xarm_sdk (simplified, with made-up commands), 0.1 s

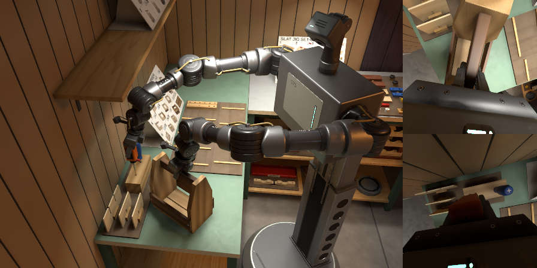R 745 -298 246, 28 -16 -95, -48 -88 0, 42. L 591 -104 229, 15 -25 -96, -87 -49 0, 19. Base. Camera 822 851 1264, -25 -72 -65, -93 36 -3
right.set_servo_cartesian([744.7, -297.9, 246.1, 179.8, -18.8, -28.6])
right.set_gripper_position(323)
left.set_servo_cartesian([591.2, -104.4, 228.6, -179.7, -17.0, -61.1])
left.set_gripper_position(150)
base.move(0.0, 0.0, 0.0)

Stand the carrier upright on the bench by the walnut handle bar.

right.set_servo_cartesian([744.2, -302.3, 245.8, 179.8, -18.9, -28.6])
right.set_gripper_position(243)
left.set_servo_cartesian([590.8, -103.7, 230.3, -179.7, -17.0, -61.0])
left.set_gripper_position(313)
